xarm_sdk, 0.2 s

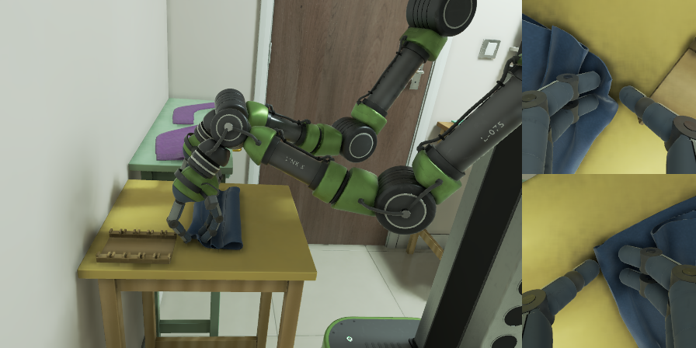R 650 -114 18, 0 0 -100, -96 27 0, 18, tips 0 -18 146, 12 17 147, -12 17 146. L 642 86 18, 0 0 -100, 92 39 0, 18, tips 0 18 145, 12 -16 147, -12 -17 147. Base. Camera 580 753 465, -9 -91 -41, -100 6 8
right.set_servo_cartesian([650.1, -114.4, 17.6, -179.8, -0.1, -105.7])
right.set_gripper_position(119)
right.move_thumb(0.0, -17.7, 145.6)
right.move_index(11.5, 17.3, 146.9)
right.move_middle(-11.5, 16.8, 146.3)
left.set_servo_cartesian([642.4, 86.3, 18.1, -179.9, 0.1, 112.7])
left.set_gripper_position(120)
left.move_thumb(0.0, 18.3, 145.2)
left.move_index(11.5, -16.5, 146.6)
left.move_middle(-11.5, -16.8, 146.6)
base.move(0.0, 0.0, 0.0)

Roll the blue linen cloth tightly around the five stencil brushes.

right.set_servo_cartesian([649.9, -114.8, 15.5, -179.8, -0.1, -105.7])
right.set_gripper_position(123)
right.move_thumb(0.0, -17.8, 145.7)
right.move_index(11.5, 17.6, 146.8)
right.move_middle(-11.5, 17.6, 146.9)
left.set_servo_cartesian([642.3, 86.2, 15.7, -179.9, 0.1, 112.7])
left.set_gripper_position(122)
left.move_thumb(0.0, 18.0, 145.5)
left.move_index(11.5, -16.8, 146.8)
left.move_middle(-11.5, -17.3, 146.8)
base.move(0.1, 0.0, 0.0)
